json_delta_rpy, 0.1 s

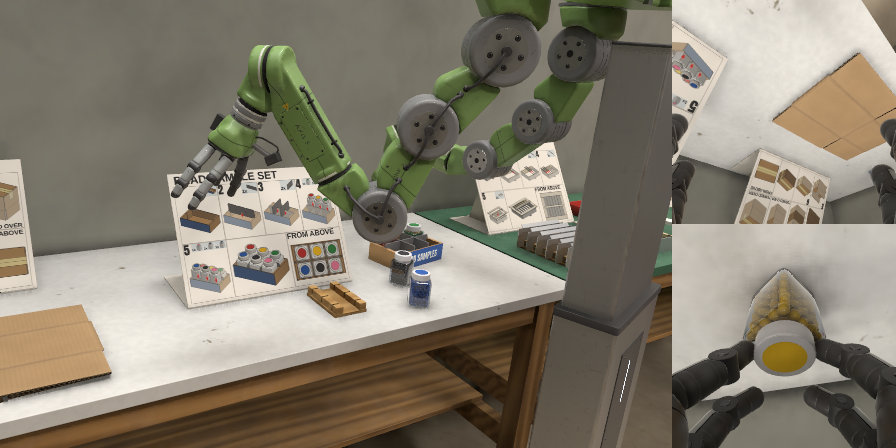R 668 -327 87, 33 -19 -92, 50 86 0, 38, tips 19 -26 148, 18 28 148, -18 22 147, -18 -23 146. L 477 486 302, 39 25 -89, -41 91 8, 126, tips 18 74 147, 18 -74 147, -18 -74 147, -18 74 147. Base. Camera -387 1157 594, 61 -74 -30, -76 -65 7

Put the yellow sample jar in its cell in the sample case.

{"right": {"position": {"x": 0.3, "y": -0.3, "z": 1.9}, "grip": 0.18, "thumb": {"thumb_x": 0.0, "thumb_y": 6.6, "thumb_z": -1.6}, "index": {"index_x": 0.0, "index_y": -9.7, "index_z": -2.6}, "middle": {"middle_x": 0.0, "middle_y": -9.0, "middle_z": -3.0}, "ring": {"ring_x": 0.0, "ring_y": 8.6, "ring_z": -1.9}}}
